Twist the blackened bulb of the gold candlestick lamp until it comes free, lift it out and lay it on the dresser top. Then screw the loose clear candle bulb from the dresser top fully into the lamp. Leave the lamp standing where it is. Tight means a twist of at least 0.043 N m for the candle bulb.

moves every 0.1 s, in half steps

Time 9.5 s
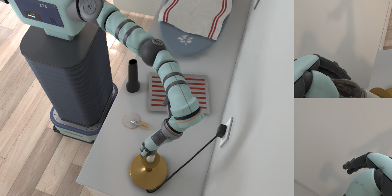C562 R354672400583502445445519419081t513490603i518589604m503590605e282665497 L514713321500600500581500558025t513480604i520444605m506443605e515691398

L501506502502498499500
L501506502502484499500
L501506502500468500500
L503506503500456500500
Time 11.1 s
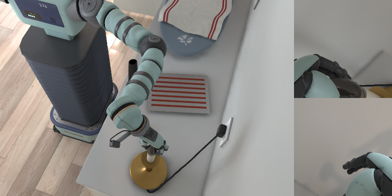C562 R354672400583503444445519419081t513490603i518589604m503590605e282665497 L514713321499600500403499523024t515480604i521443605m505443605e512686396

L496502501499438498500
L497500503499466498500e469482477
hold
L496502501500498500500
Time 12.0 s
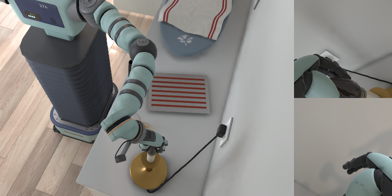C562 R354672400583503445445519419081t513490603i518589604m503590605e282666497 L514713321500600500400500494026t514480604i521442605m505441605e506682391

Lt500502500i500499500m500499500
Lt500502500i500498500m500499500
L497494505500504500500t500506500i500493500m500495500
L499496504500528500500t499506500i499492499m500493499e521494517
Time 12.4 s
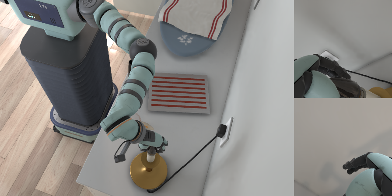C562 R354672400583502445445519419081t513490603i518589604m503590605e282666497 L514713320500600500400500495032t514483604i521439606m505438605e506682392

L499496502500556500500i499495499
L499496504501582502500i499498500m500498500
L502498506501600502500
L503496503498606501500t499500500
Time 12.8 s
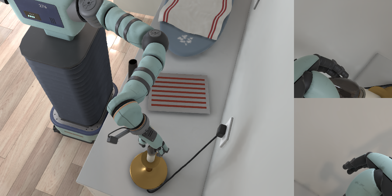C562 R354672400583502445445519419081t513490603i518589604m503590605e282666497 L514713321500600501414500551042t514487604i520433605m505433605e518682403

L501496502499608502500
L499496502501608502500
L498496501499608502500
L500496500499608502500
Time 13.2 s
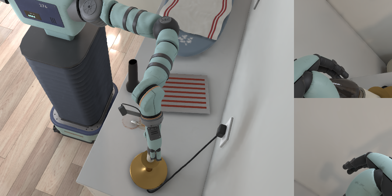C562 R354672400583502445445519419081t513490603i518589604m503590605e282666497 L514713321500600501480499598041t513487604i520433605m505434605e525680414

L502494501499608502500
L502494501499608502500
L501498502499604502500
L499498502498590501500
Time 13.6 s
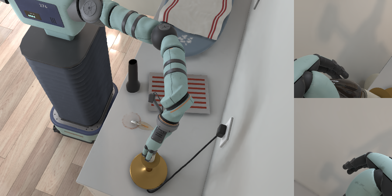C562 R354672400583503445445519419081t513490603i518589604m503590605e282666497 L514713321500600500558500582041t513487604i520433605m505434605e522686408

L499496502499570498500
L497496503499540498500
hold
hold
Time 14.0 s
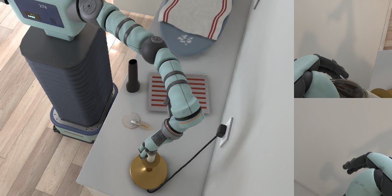C562 R354672399583503445445519419081t513490603i518589604m503590605e282666497 L514713320500600499582501558041t513487604i520433605m505434605e515688399

hold
L502498506t500497500i500503500m500503500
L501498504t500495500i500505500m500505500
Li500505500m500505500
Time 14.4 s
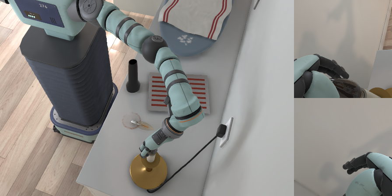C562 R354672400583503445445519419081t513490603i518589604m503590605e282666497 L514713321500600500581500558037t513485604i520436605m505436605e516688399

Lt500496500i500505500m500505500
L499496504t500496500i500505500m500505500
L499496504500496500500t500502500i500505500m500505500
L499496504500472500500t500502500i500506500m500502500
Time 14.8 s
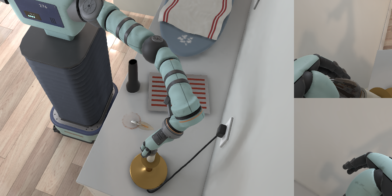C562 R354672400583503445445519419081t513490603i518589604m503590605e282666497 L514713321500600500581500559029t513483604i520441606m505441605e516688400

L499498504500444500500t500498500i500502500
L502498506500418500500t501491499i499503499m500503499
L502498506500400500500t501485497i499506498m500506498
L499500504500394500500t501486497i499507498m500507497
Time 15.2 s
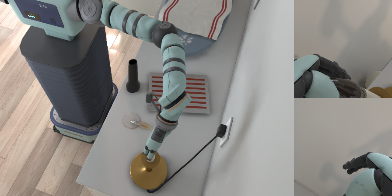C562 R354672400583502445445519419081t513490603i518589604m503590605e282666497 L514713321500600501534499594026t513480604i520442606m505441605e525683413

L499500502500392500500i499508498m500508497
L499500502500392500500
L499502504498392499500
L501502504499392498500
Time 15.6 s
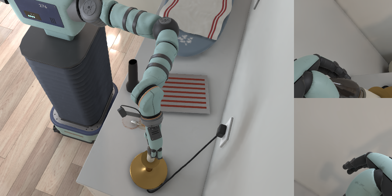C562 R354672399583503445445519419081t513490603i518589604m503590605e282666497 L514713321499600500455499589025t513479604i521443605m506441605e524681413

L501500504500390500500
L499500502499390498500
L499500502501394498500
L499500504501410498500
